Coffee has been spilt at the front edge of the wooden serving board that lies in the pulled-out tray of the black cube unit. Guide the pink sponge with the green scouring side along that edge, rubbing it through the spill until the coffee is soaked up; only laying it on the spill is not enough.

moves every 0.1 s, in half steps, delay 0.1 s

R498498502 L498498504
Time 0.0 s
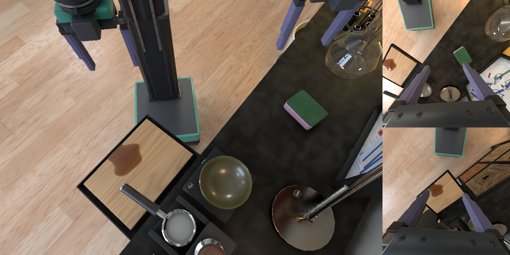C567 R459595326500600500600500510080e390548345 L554588330500600500599500510080e558539404

R487498507 L496508500496496500500
R469500513 L497522492492490499500
R446498519 L499540484486484497500
R427498526 L502556480480478496500
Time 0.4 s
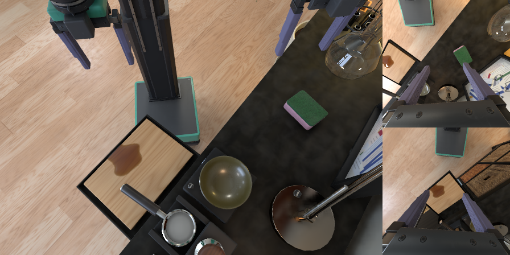C567 R452595328500600500600500510080e384549347 L554594328501600494598500517080e559542406

R415498531 L506562478476476496500
R411498532 L514564481474476494500
R415498531 L523564484475476492500
R419500529 L529560486475478490500e518564524
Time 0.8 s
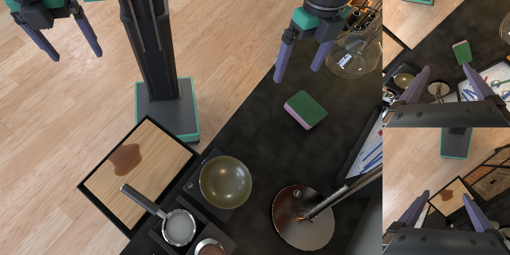C567 R434595334501600499599499510080e367553355 L558608323509597477594500535080e565555411

R432500524 L533560487475480490500e506522529
R448498520 L541560490475478488500
R469498513 L551558496475478486500
R488498505 L556554501475480486500
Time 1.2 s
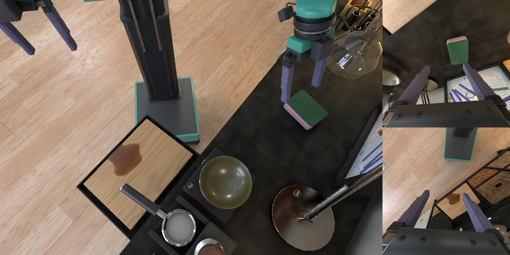C567 R422595337501600500599499510080e358556363 L567622321522590463587499550080e564555416

L552546503477484488500
L542532504483488490500
R500500502 L526518504491492493500
L512504503
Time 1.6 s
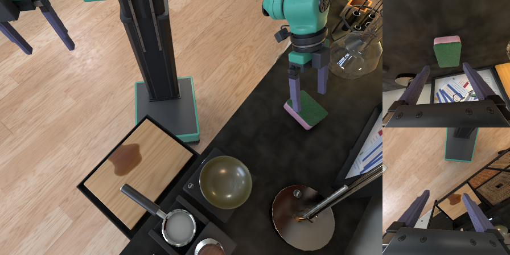C567 R422595337500600500599500510080e358556362 L576630321532583455581500558080e564553418

hold
hold
hold
hold
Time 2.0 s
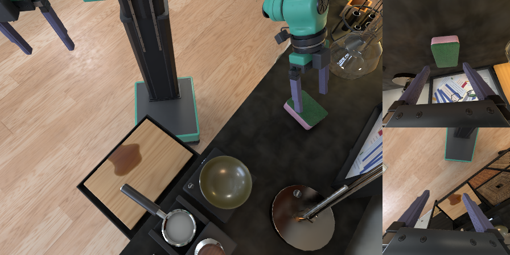C567 R422595337500600500600500510080e358556362 L576630321533583455581500558080e564553418

L500498504
R498498504
L500496504
R498498504
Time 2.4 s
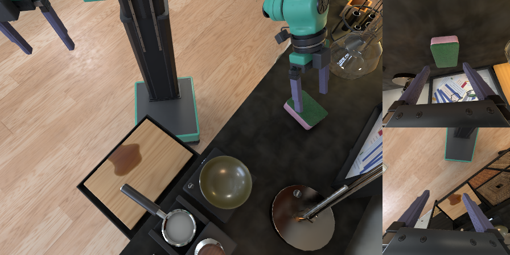C567 R422595337500600500600500510080e358556363 L576630322533583455581500558080e564553418

hold
hold
L500522500
L500544498
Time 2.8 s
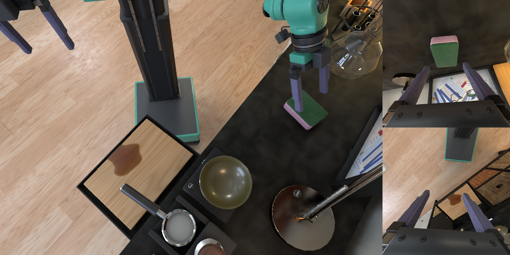C567 R422595337500600500600500510080e358556363 L576631321533583455581500558080e564554417

L502548498
L502540498
L500524500
hold
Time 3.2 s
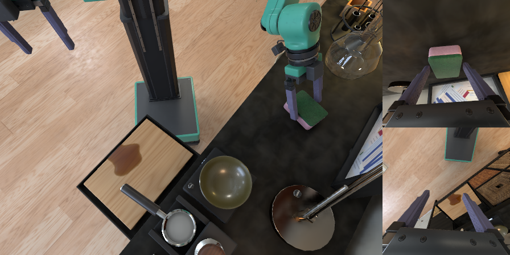C567 R422595337500600500600500510080e358556363 L577640321533583455581500558080e566560415

hold
hold
hold
hold
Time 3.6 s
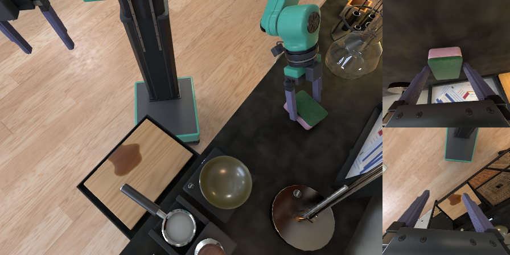C567 R422595337500600500600500510080e358556363 L577640321533583455581500558080e566560415

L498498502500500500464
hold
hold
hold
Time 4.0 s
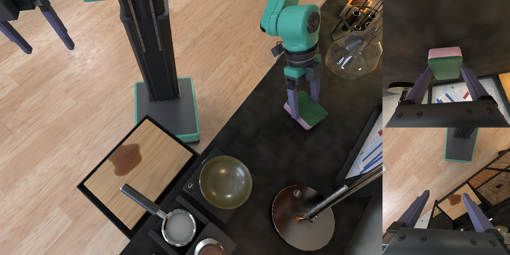C567 R422595337500600500600500510080e358556363 L577640321533583455581500558046e566560415

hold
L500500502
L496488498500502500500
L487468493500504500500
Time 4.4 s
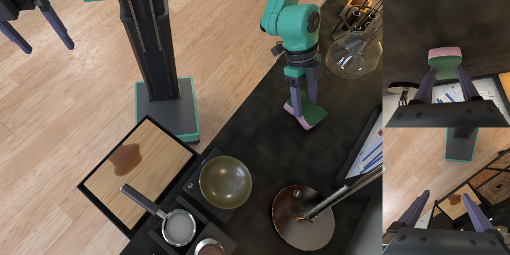C567 R422595337500600500600500510080e358556363 L576639320533583455582500558045e566560415

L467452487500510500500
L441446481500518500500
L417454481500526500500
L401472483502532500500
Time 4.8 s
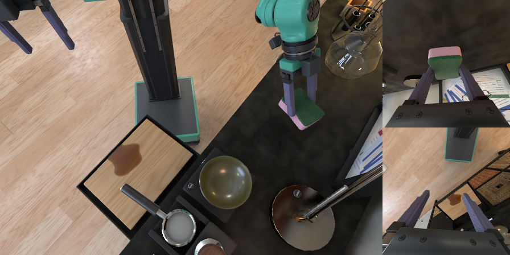C567 R422595337500600500600500510080e358556363 L564629316526583451589500546059e565559415

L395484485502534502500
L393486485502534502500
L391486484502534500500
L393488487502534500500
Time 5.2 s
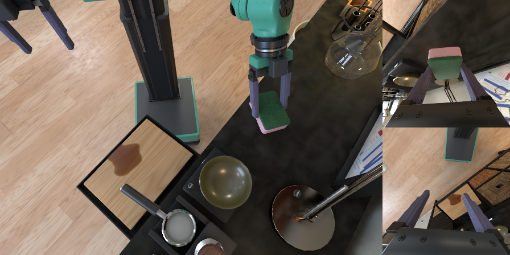C567 R422595337500600500600500510080e358556363 L541626311512584447598500522063e567575409

L393488487502534500500
L389488488502536500500
L388494492500536500500
L390504498500534500500
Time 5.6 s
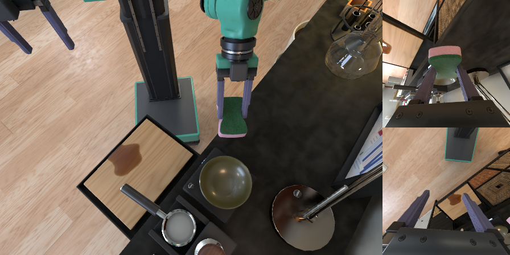C567 R422595337500600500600500510080e358556363 L517624308498585447600499495045e560595396

L393514505500534502500
L397526511500534502500
L402540518498532502500
L408550524496530502500
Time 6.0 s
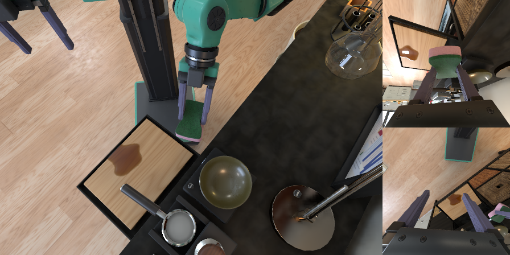C567 R422595337500600500600500510080e358556363 L493630309484585449595499470045e553604388

L413556529498528502500
L415558531498528504500
L415558531498528504500
L417558531498528502500
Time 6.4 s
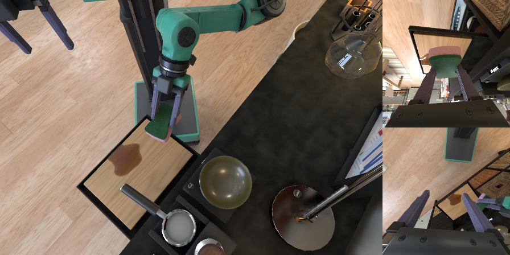C567 R422595337500600500600500510080e358556363 L474644314473584453587500450045e546612387

L423560527498524502500
L436564522498518502500
L454562516498514502500
L473552508
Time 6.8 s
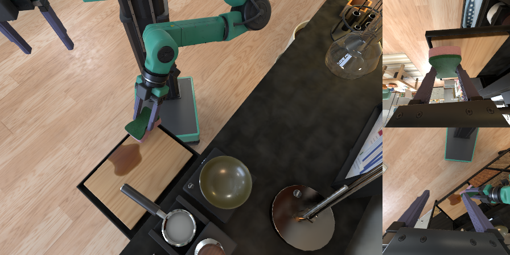C567 R422595337500600500600500510080e358556363 L459658318465583456578499437045e539618387

L488540503
L494530501
L498518502
hold
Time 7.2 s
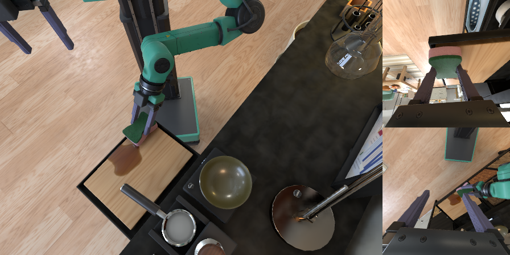C567 R422595337500600500600500510080e358556363 L456664319465583456577500437045e537620388

hold
hold
L493502489
L484502479
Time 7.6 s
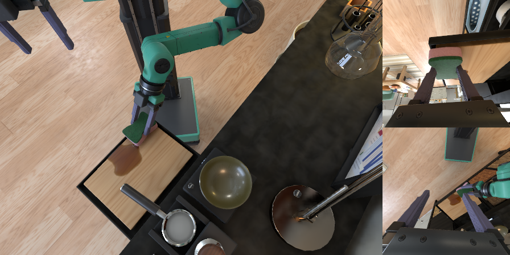C567 R422595337500600500600500510080e358556363 L456665318465583456577500437045e536621388

L477500470e475498470
L471500463
L467500461
L467500461
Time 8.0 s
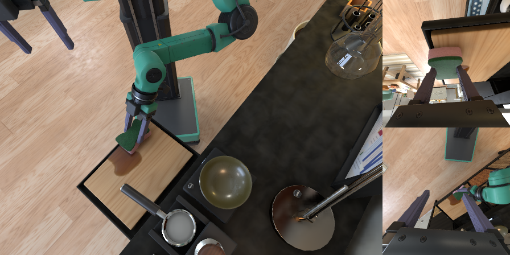C567 R422595337500600500600500510080e358556363 L450665310465583457577500437045e529621381

L467500463
L469498463
L469498461
L467500461
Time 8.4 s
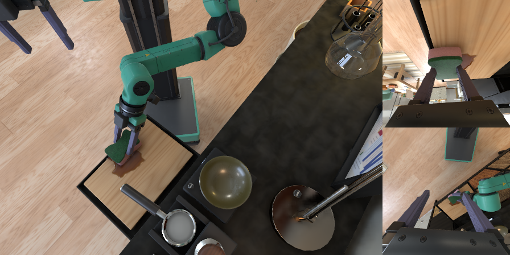C567 R422595337500600500600500510080e358556363 L443665301465583457577500437045e521620374

L467500461
L469498461
L469498463
L467500463
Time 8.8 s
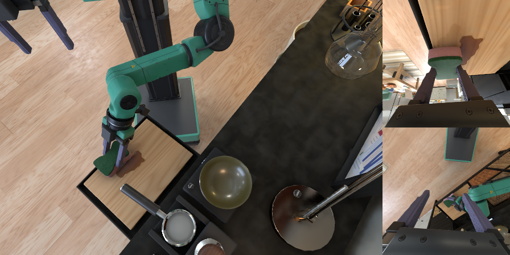C567 R422595337500600500600500510080e358556363 L436665292465583457577500437045e511617368

L467500463
L469498465
L473500469
L478498476
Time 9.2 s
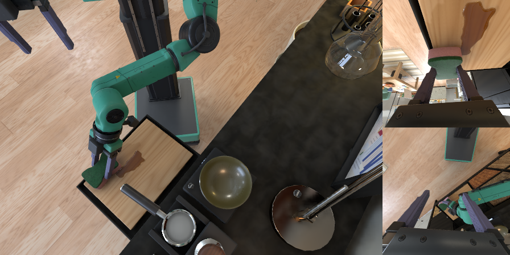C567 R422595337500600500600500510080e358556363 L429665284465583457577500437045e501613363

L489486483
L499476486
L516476477
L533484471
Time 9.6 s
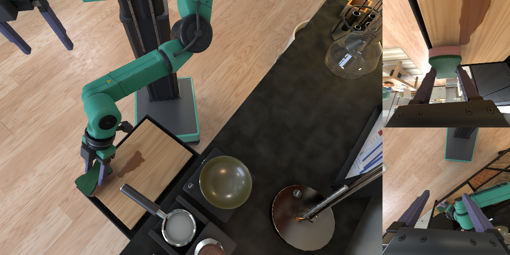C567 R421595337500600500600500510080e358556363 L429662279465583457578500437045e499610361

L543494468
L545504472
L533516487
L518522500
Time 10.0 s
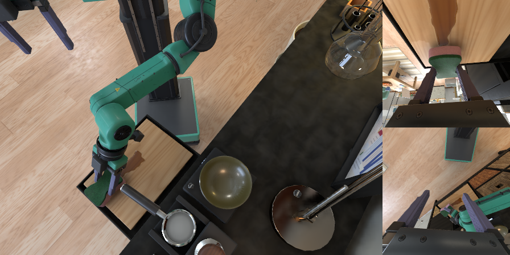C567 R422595337500600500600500510080e358556363 L437663273465583457577500437045e502609360

L517514514
L522506524
L529504533
L537502539e553518517
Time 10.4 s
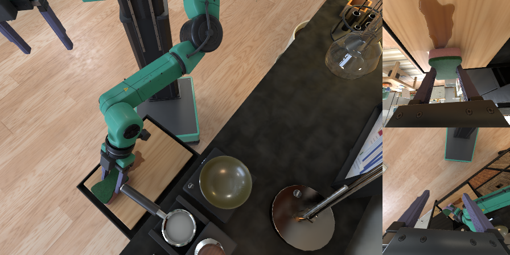C567 R421595337500600500600500510080e358556363 L441665277465582456577500437045e508612363

L538502544
L536502543
L534502543
L535502541
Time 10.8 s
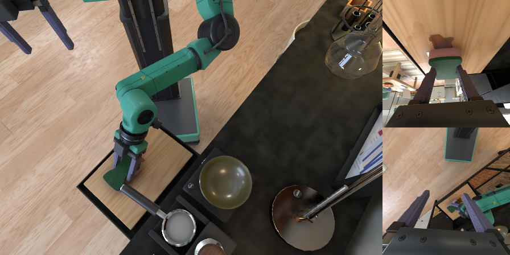C567 R422595337500600500600500510080e358556363 L449665286465582456578500437045e519616368

L537502541
L536502543
L536502543
L537502541
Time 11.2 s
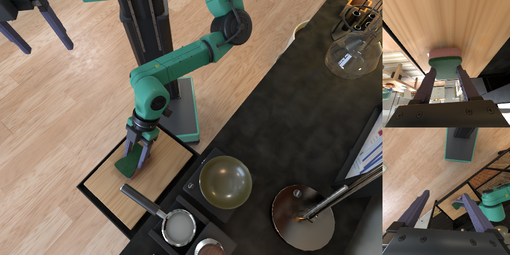C567 R422595337500600500600500510080e358556363 L456665295465582456578500437045e528618375

L537502541
L534502543
L534502543
L535502541
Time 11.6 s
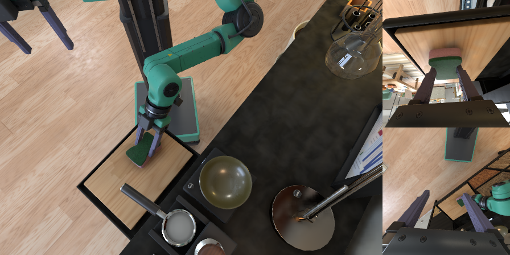C567 R422595337500600500600500510080e358556363 L463665304465582456578499437045e537618383

L531502535
L524502528
L513502517
hold
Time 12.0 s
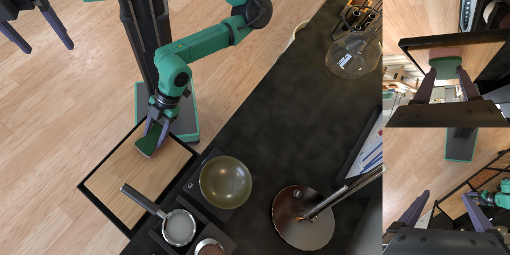C567 R422595337500600500600500510080e358556363 L468665309464582456578500437045e542617388

hold
L510478503
L520452504500498500500
L532430501500492500500
